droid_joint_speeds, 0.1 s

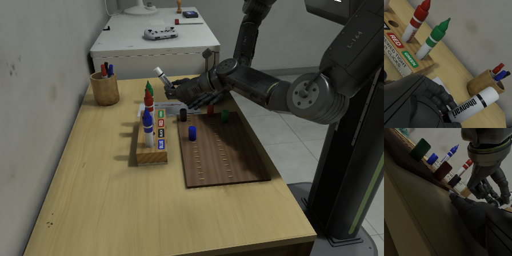R joints 12 55 -74 106 -57 -29 104, 370 -151 707, 35 21 -91, 79 45 41, 25, tips 46 87 63, 22 121 81, 4 129 86, -15 122 82, -34 103 72. L joints 27 4 -74 83 145 54 -4, 497 -152 820, 53 -82 -22, -73 -57 37, 15, tips 12 -23 104, 20 -51 105, 5 -51 105, -9 -35 47, -18 -35 43. Torso joints 737. Base. Camera 555 682 1195, -13 -83 -54, -99 16 -1

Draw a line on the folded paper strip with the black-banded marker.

[0.00, 0.00, 0.00, 0.00, -0.01, 0.00, 0.01, 0.71, 0.000, 0.000, 0.000, 0.000, 0.000, 0.000, 0.000, 0.000, 0.000, 0.000, 0.000, 0.000, 0.000, 0.000, 0.000, 0.01, -0.01, 0.01, -0.02, 0.00, -0.01, 0.00, 1.00, 0.000, 0.000, 0.000, 0.000, 0.000, 0.000, 0.000, 0.000, 0.000, 0.000, 0.000, 0.000, 0.000, 0.000, 0.000, 0.000, 0.000, 0.000, 0.00]
